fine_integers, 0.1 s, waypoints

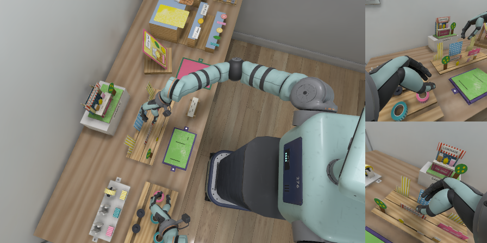R 587 -142 979, 0 50 -87, 99 -15 -8, 22, tips 13 22 105, 18 56 106, 3 57 105. L 477 144 965, -9 -64 -77, -99 15 0, 15, tips 12 -26 105, 18 -53 105, 4 -53 105. Base. Camera 415 85 1809, 4 -28 -96, -99 -15 0
58740,-14151,97934,-20678,-17431,-4677,2155,1268,2243,10454,1770,5642,10550,348,5674,10520,47700,14393,96527,16642,-19279,6048,1507,1234,-2552,10482,1776,-5292,10511,353,-5345,10521,0,0,0

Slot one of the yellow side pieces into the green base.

66154,-9734,96909,-21107,-17683,-3639,2121,1269,2221,10458,1767,5652,10578,351,5708,10525,47719,14442,96524,16666,-19327,6041,1520,1230,-2518,10488,1773,-5299,10510,355,-5359,10523,-11,-9,0
